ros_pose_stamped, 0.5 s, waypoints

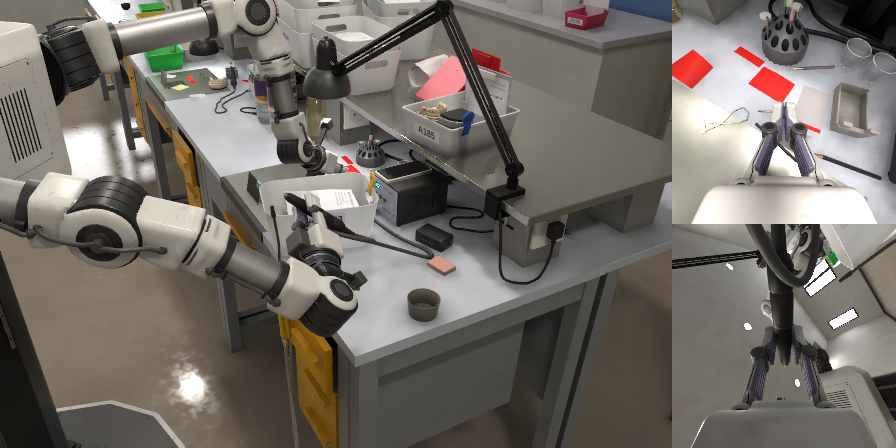R 574 173 231, -47 86 19, -65 -19 -74, 20. L 460 708 31, 27 77 -58, 96 -28 7, 1. Camera 908 -651 738, -28 81 -52, 95 32 -1
right_pose: {position: {x: 0.5737, y: 0.1734, z: 0.2313}, orientation: {x: -0.634, y: 0.072, z: 0.442, w: 0.631}}
right_gripper: {position: 0.0198}
left_pose: {position: {x: 0.4605, y: 0.7085, z: 0.0310}, orientation: {x: -0.702, y: -0.545, z: -0.383, w: 0.250}}
left_gripper: {position: 0.0011}

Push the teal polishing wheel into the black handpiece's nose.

right_pose: {position: {x: 0.5731, y: 0.1730, z: 0.2321}, orientation: {x: -0.633, y: 0.071, z: 0.441, w: 0.632}}
right_gripper: {position: 0.0000}
left_pose: {position: {x: 0.3743, y: 0.6517, z: 0.0611}, orientation: {x: -0.529, y: -0.738, z: -0.319, w: 0.271}}
left_gripper: {position: 0.0000}
